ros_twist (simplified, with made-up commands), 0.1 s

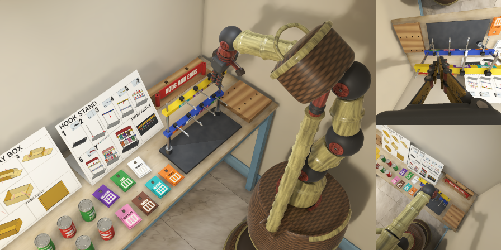R 491 92 322, 27 -7 -96, -19 97 -12, 5. Base. Camera -422 840 1481, 52 -35 -78, -54 -84 1

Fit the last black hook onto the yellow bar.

twist: {linear: {x: -0.004, y: 0.004, z: -0.006}, angular: {x: 0.00, y: 0.00, z: 0.00}}
gripper: {position: 0.000}
cmd_vel: {linear: {x: 0.000, y: 0.000}, angular: {z: 0.00}}
